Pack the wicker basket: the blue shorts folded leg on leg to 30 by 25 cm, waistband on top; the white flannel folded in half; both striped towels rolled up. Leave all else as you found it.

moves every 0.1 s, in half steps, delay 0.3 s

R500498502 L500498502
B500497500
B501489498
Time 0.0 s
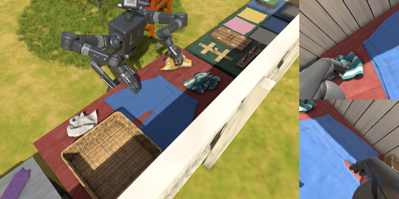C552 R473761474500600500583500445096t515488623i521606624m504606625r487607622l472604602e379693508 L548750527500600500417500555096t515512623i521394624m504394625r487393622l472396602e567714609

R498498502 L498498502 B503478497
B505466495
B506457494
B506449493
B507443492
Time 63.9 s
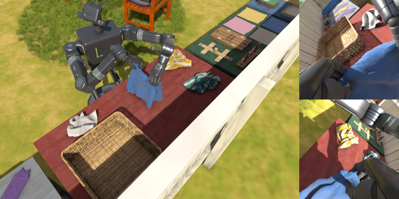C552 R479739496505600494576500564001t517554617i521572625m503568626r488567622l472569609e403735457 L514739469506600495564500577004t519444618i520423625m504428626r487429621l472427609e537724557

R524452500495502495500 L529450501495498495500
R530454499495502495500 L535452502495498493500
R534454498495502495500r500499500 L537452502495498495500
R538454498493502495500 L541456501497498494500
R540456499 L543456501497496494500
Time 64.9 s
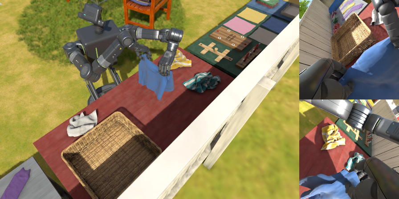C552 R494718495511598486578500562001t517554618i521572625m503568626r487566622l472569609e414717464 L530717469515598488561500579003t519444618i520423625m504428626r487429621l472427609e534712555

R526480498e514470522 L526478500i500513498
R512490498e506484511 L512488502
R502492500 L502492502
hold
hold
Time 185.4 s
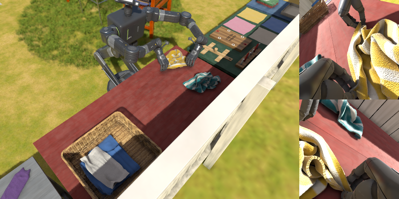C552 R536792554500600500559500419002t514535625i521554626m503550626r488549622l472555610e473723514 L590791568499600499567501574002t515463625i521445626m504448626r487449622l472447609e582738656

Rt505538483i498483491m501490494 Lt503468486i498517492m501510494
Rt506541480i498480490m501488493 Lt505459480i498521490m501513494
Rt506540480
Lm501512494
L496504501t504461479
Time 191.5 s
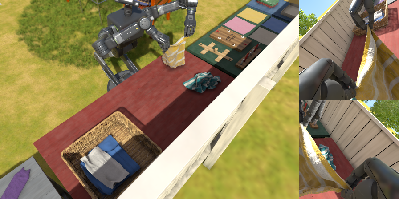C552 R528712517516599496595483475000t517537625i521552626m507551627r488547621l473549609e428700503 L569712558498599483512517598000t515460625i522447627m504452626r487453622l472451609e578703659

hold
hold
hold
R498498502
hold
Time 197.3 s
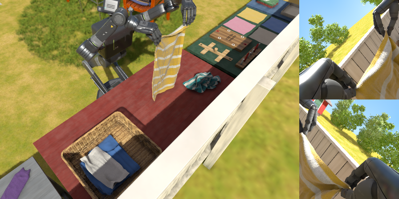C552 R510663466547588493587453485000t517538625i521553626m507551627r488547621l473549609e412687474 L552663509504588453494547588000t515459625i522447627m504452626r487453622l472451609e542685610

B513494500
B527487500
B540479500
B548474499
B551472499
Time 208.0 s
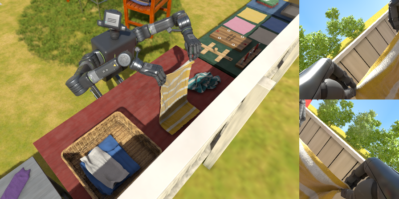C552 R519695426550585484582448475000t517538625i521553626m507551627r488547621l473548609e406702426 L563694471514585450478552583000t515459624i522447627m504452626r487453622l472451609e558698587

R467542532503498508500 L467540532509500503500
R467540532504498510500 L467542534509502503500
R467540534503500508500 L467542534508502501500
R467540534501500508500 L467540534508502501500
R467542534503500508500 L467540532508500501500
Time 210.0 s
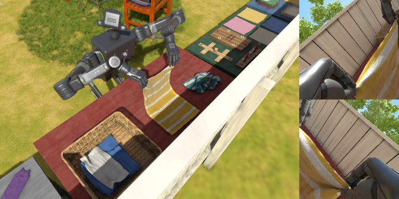C552 R495727449533594490590466474000t517538625i521553626m507551627r488547621l473548609e389710425 L539727495508594467477534591000t515459624i522447627m504452626r487453622l472451609e558706605

L500498500 B499500500
R502498498 L502498498 B498500500
R504498497 L503498495 B496500500
R505496495 L503498495 B495500500
R507496493 L507498495 B494500500
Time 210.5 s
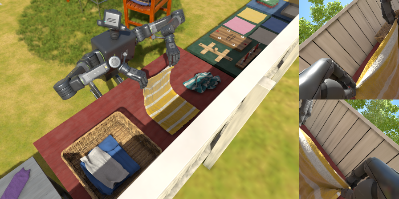C552 R495727449533594490590466474000t517538625i521553626m507551627r488547621l473548609e389711425 L539727495508594467477534591000t515459624i522447627m504452626r487453622l472451609e558706605

R507496491 L509498492 B494500500
R511498490 L511498490 B493500500
R512500488 L512498488 B491500500
R514498487 L512498488 B490500500
R512496488 L514496487 B489500500
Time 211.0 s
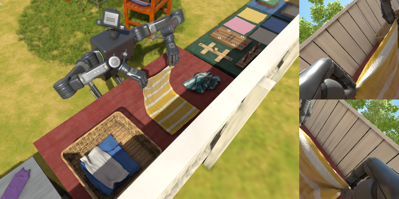C552 R495726449533594490590466474000t517538625i521553626m507551627r488547621l473548609e388711427 L539727495508594467477534591000t515459624i522447627m504452626r487453622l472451609e557706605

R514496486 L516496485 B489500500
R517498483 L517498483 B488499500
R519498481 L517498481 B487499500
R519498481 L519498481 B486500500
R519498481 L521496478e502494486 B485500500
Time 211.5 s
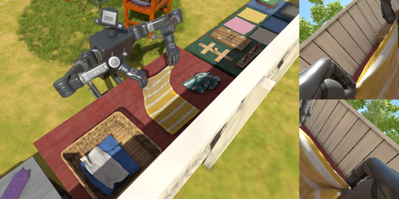C552 R495727449533594491590466474000t517538625i521553626m507551627r488547621l473548609e387711430 L539727495508594467477534591000t515459624i522447627m504452626r487453622l472451609e554706606

R521496480 L521496480 B485500500
R523498478 L523498478 B484500501
R522498476 L523498478 B483500501
R525498478e520494499 L525498478 B483500500
R524496476 L524498476 B483500500
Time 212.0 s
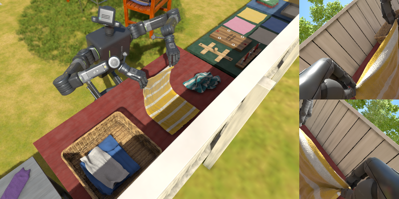C552 R495727449533594491590466474000t517538625i521553626m507551627r488547621l473548609e385711434 L539726495508594467477534591000t515459624i522447627m504452626r487453622l472451609e549705607

R524496476 L526498473 B482500500
R526498475 L526498473 B482499500
R526498475 L524496476 B482499500
R524496474 L524498476 B482500500
R526498471 L528498473e500496478 B481500500
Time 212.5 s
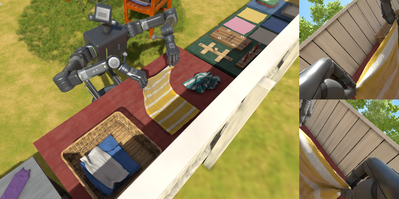C552 R495727449533594491590466474000t517538625i521553626m507551627r488547621l473548609e383711440 L539727495508594468477533591000t515459624i522447627m504452626r487453622l472451609e544706609

R526496475 L528498475 B481500500
R527496477 L524496476498500498500 B482500501
R524498474 L524498476 B482500500
R526498473 L526498475 B482499500
R524498476 L524498476500500500500 B483499500
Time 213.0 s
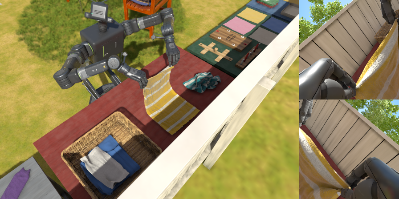C552 R495727449533594491590466474000t517538625i521553626m507551627r488547621l473548609e382711447 L539727495508594468477533591000t515459624i522447627m504452626r487453622l472451609e536705610

R523498478 L522496476 B483500501
R522498476 L522498476 B483500500
R523496478e521498503 L525498480 B484500500
R523496480e525492504 L521496480 B485500500
R521498478 L521496478e495498472 B485500500
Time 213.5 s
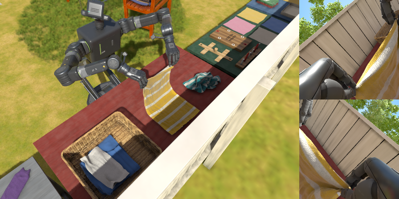C552 R495727449533594491590466474000t517538625i521553626m507551627r488547621l473548609e381712452 L539727495508594467477534591000t515459624i522447627m504452626r487453622l472451609e531706610

R521498480 L521500478e498498474 B485500500
R517494481 L519496481 B486500500
R515498483 L516498485 B488500500
R517498483 L518498485 B488499500
R515498483 L518498485 B489500500
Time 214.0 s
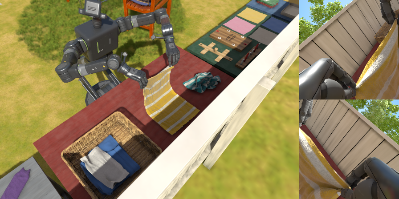C552 R495727449533594491590466474000t517538625i521553626m507551627r488547621l473548609e381711460 L539727495508594467477534591000t515459624i522447627m504452626r487453622l472451609e524706610

R512498488 L512498486 B490500500
R511496490 L510494488 B491500500
R512498490 L511498490 B492500500
R509498490 L509498490 B493500500
R507498493 L507498493 B494500500
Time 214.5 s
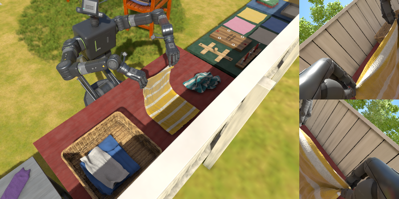C552 R494727449533594491590466474000t517538625i521553626m507551627r488547621l473548609e381711463 L539727495508594467477534591000t515459624i522447627m504452626r487453622l472451609e520707609

R505498495 L507498495 B495500501
R503496495 L503496495 B496500500
hold
R502496500 L500498500 B498500500
L500498500
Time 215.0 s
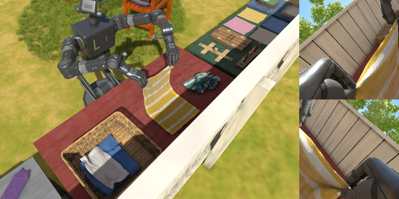C552 R495727449533594491590466474000t517538625i521553626m507551627r488547621l473548609e381712466 L539727495508594467477534591000t515459624i522447627m504452626r487453622l472451609e517708608

hold
hold
hold
hold
hold
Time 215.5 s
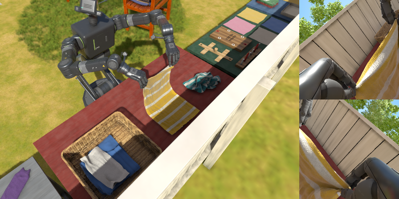C552 R495727450533594491590466474000t517538625i521553626m507551627r488547621l473548609e382712467 L539727495509594467477534591000t515459624i522447627m504452626r487453622l472451609e516708608

hold
R493504507 L493504507
R488514512500500502500 L488514512502500500500
R481528519 L481526519
R476536524501500504500 L476536524504500501500
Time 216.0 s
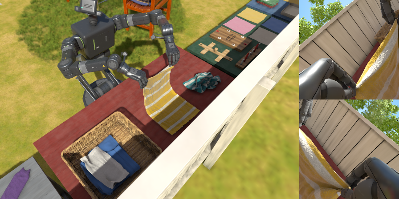C552 R495727450533594491590466474000t517538625i521553626m507551627r488547621l473548609e382712467 L539727495509594467477534591000t515459624i522447627m504452626r487453622l472451609e516708608

R470542527503500506500 L470542529504500501500
R468544530 L468544530504500501500
R467546532501500506500 L467544532504500501500
R467546534501500506500 L467546532507500503500
R467542534 L467544532e504508526
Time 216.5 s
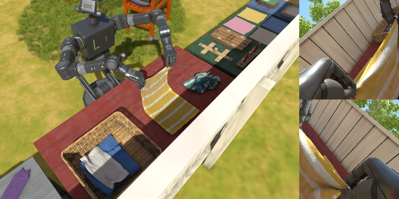C552 R490735454530595492591468474000t517538625i521553626m507551627r488547621l473548609e375715465 L534735500508595469477532592000t515459624i522447627m504452626r487453622l472451609e518710615

R467544532503500506500 L467544532506500501500e502502526
R467542532e473508496 L467542534504500501500
R467542532503500506500 L465540534506502501500
R465540534501500506500 L467540534
R465542534501500506500 L465542532506500501500
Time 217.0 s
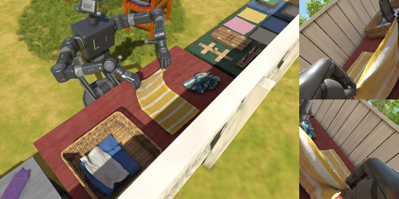C552 R483745461527596492592472473000t517538625i521553626m507551627r488547621l473548609e369718464 L527745506507596473476528593000t515459624i522447627m504452626r487453622l472451609e519712621

R465540534501500506500 L465542534
R465542534503500506500 L463540535507500503500
R465540534503500506500 L465538534
R465540534 L465540534506500501500
R465540534501500506500 L465540534504500501500
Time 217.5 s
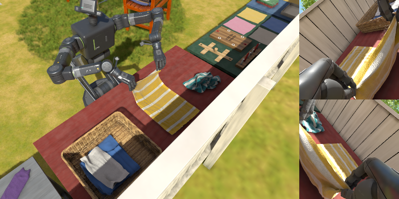C552 R475755469523597493593476473000t517538625i521553626m507551627r488547621l473548609e363721463 L519755514506597477476524594000t515459624i522447627m504451626r487453622l472451609e520715627

R466538536501500506500 L463538535506500501500
R466538536501500506500e482508501 L463538535e503508516
R463538535503500506500e482508501 L464538537506500501500
R463536535e480508501 L463536535
R464536537503500506500 L464536537507500503500
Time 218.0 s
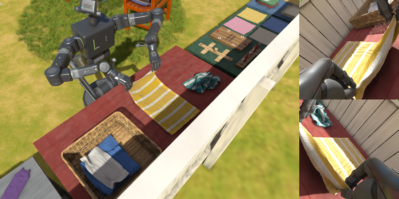C552 R466765477519598494594480473000t517538625i521553626m507551627r488547621l473548609e358725463 L510765522505598480476520595000t515458624i522446627m504451626r487453622l472451609e520718632

R464536537501500506500 L464536537507500503500
R464536539501500508500 L464536537509500503500
R464534537501500508500 L462536537
R464534539503498508500 L462532537506500501500
R464532537503500506500 L462532537506500501500
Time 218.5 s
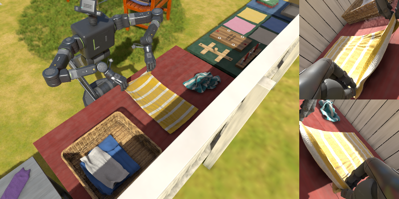C552 R457775486515599496595485472000t517538625i521553626m507551627r488547621l473548609e353728463 L501775531503599485476515596000t515458624i522446627m504451626r487453622l472451609e520722636

R466528536501500506500 L465528534506502501500
R472522527501500504500 L472524529506502501500
R479516520501500504500 L481516519
R488508510 L488508510
L495502505
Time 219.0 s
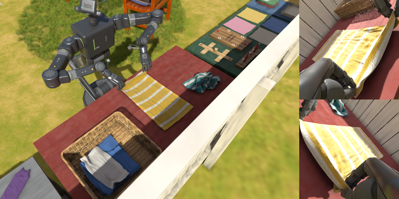C552 R449783493510599497596490472000t517538625i521553626m507551627r488547621l473548609e351731463 L493783539503599490476511596000t515458624i522446627m504451626r487453622l472451609e520725638

R498498502
hold
hold
R502498498503500504500 L502498500503500504500
R503498495507500507500 L503498495507500507500
R507498493512500512500 L509498492512500512500e501478484
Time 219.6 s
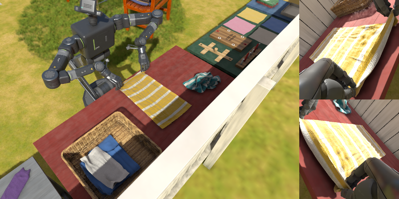C552 R446785496508600498596491472000t517538625i521553626m507551627r488547621l473548609e351732463 L490785541502600492476509597000t515458624i522446627m504451626r487453622l472451609e520726639

R509498490517500517500e518480497 L512498488517500517500e502476475
R510498488520500521500 L516498487519500519500
R512496486522500521500 L516498485522500521500
R512498488522500521500 L516498487522500521500
R512498488522500521500 L514498486522500523500
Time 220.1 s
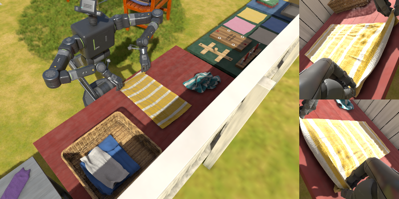C552 R447785495501600505596500472000t517538625i521553626m507551627r488547621l473548609e353730463 L492785540495600498476500597000t515458624i522446627m504451626r487453622l472451609e520723636

R512500488522500523500 L514498487522500523500
R512500488522500523500 L514500487522498523500
R512502488522500523500 L514502487522500521500
R510506488522500521500 L514506487522500521500
R510510488520500521500 L514508487522500521500
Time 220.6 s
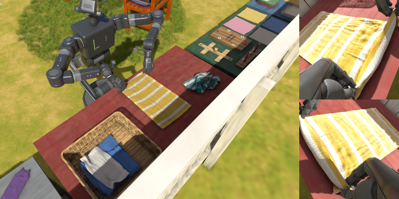C552 R450785492483596522594523474000t517538625i521553626m507551627r488547621l473548609e360728463 L495785537477596516478479595000t515458624i522446627m504451626r487453622l472451609e521721628

R510512488520500521500 L512512488522500523500
R510512488520500521500e545506505 L510514488520500521500
R509512490519500519500 L511514490519500519500
R507510493515500516500 L509510492514500514500
R503508495512500510500 L506508497512500510500
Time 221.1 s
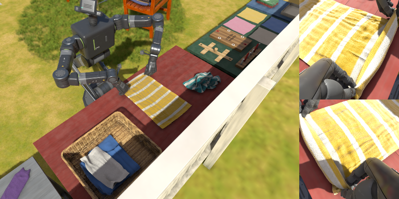C552 R452787490466586538588544480000t517538625i521553626m507551627r488547621l473548609e369729463 L498787535460586533484458589000t515458624i522446627m504451627r487453622l472451609e521724618

hold
R500500500502500502500 L500500500502500502500
hold
hold
hold
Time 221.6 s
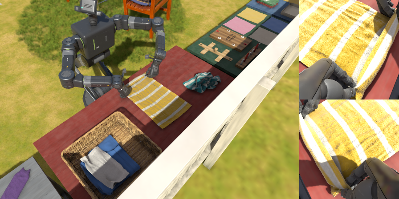C552 R454789488457576548582556486000t518538625i521553626m506550627r488547621l473548609e376731464 L500789533450576542489447584000t515458624i522446627m504451627r487453622l472451609e520727611

R500498498495500497500 L502498500495500497500
R501496496490500491500 L504496499490500491500e501490508
R505494493483500485500 L508496497483500483500
R507494493478500477500 L509496494480500477500
R509496490475500474500 L509496492475500474500
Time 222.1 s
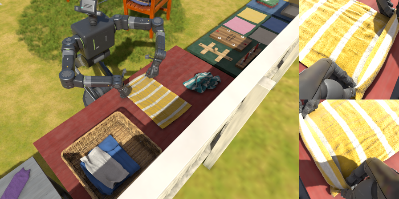C552 R454790488457577547582555485000t518538625i521553626m506550627r488547621l473548609e376731464 L500789533451577541489448585000t515458624i522446627m504451627r487453622l472451609e520727611

R509496490475500474500 L509496490475500474500
R507496493478500479500 L507496493478500479500
R505496495485500484500 L505496495486500486500
R502496498492500491500 L504498499493500493500
L500498500497500496500
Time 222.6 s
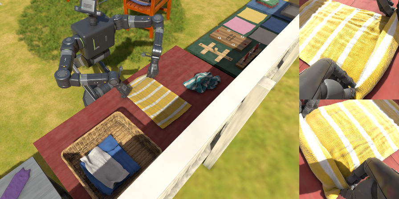C552 R457789485473591532591535477000t518538625i521553626m507551627r488547621l473548609e370730463 L503789530467591526480467592000t515458624i522446627m504451627r487453622l472451609e521724617

hold
hold
hold
R498498500498500498500t502532483i498482491m498488493r500502501l499502501 L500496502497500496500t505469484i497521491m501509494r500498500l499498500
R498496500495500495500t499514493i499496497m498501497r499509501l498508501e494492499 L500496502493500495500t502488494i499503498m500496498r499489501l499493501
R496494501493500493500t498492499i499512500m499516499r499519501l498520501 L501494504493500493500t501511500i499489499m501487499r499477502l499481501e500490512
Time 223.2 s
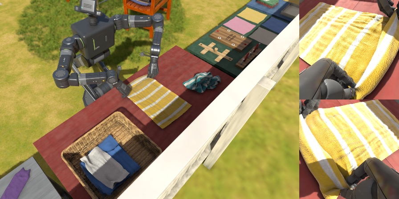C552 R457789485478594527593529476000t518538625i521553626m507551627r488547621l473548609e368730463 L503789529471593521479472594000t515458624i522446627m504451627r487453622l472451609e521724619

R496494501493500493500t497482501i498514500m501519501r499518500l500521500 L499494506493500493500t500521501i499485500m501484500r500483500l500479500
R494494499493500493500t498479502i499516499m501515500r501511499l501514499 L501492504493500493500t500524501i499482499m502482499r501492499l501486499
R494496499493500493500t499488501i500510499m501510500r501508499l501507499 L501496504493500493500t500513500i499491499m501489500r501494499l501493499
R494494499493500493500t500496500i500504499m500505500l501503500 L503496504493500493500t500503500i500498499m500495500l501497499
R495494497493500493500l501502500 L503494506493500493500
